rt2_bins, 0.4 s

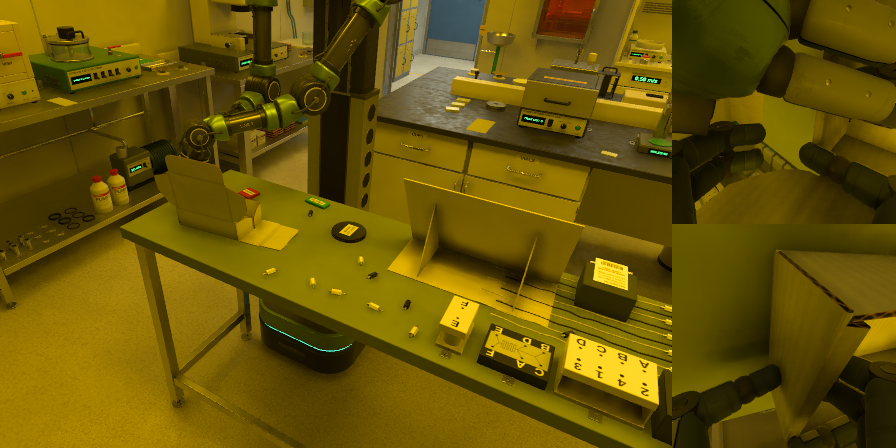R 517 -186 877, 34 38 -86, -31 91 28, 5, tips 0 -10 127, 12 13 130, -12 11 131. L 556 -205 932, 18 -64 -74, -2 75 -66, 26, tips 0 20 126, 12 -23 130, -12 -23 130. Base. Camera 1391 813 1608, -75 -41 -52, -50 87 4

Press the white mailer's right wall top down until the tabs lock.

0 128 128 128 128 128 128 255 128 128 128 128 128 128 128 128 128 128 128 125 128 128 128 147 128 128 128 128 128 128 128 128 128 128 128 128
